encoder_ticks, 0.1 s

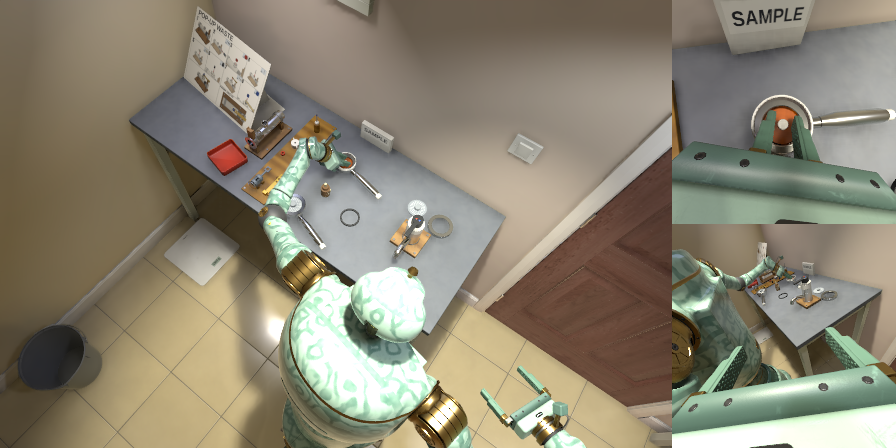R joints 6 43 55 133 -89 126 -67, 269 -299 285, 20 91 -36, 97 -24 -7, 110. L joints 26 56 5 68 -121 76 -66, 555 578 37, 66 -23 -72, -33 -94 -1, 23. Torso joints 291. Base. Camera -176 -110 1456, 33 32 -89, 74 -67 3
2119,2540,2677,3566,1031,3479,1286,110,2348,2687,2102,2826,672,2910,1296,23,291,0,0,2048

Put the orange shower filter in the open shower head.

2118,2540,2677,3566,1031,3480,1286,110,2349,2688,2101,2826,672,2910,1296,28,291,0,0,2048
